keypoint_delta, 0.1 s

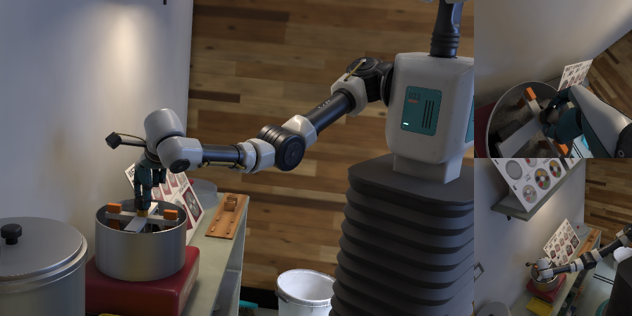R -184 440 1150, 0 100 0, -35 0 94, 30, tips 16 23 124, 24 70 126, 5 66 125, -10 43 56, -22 42 51. Base. Camera 692, 2 27 96, 100 -8 0

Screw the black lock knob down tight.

R501500500506500495493500506t500495500i500504500m500505500r500500500l500500500 B500500500
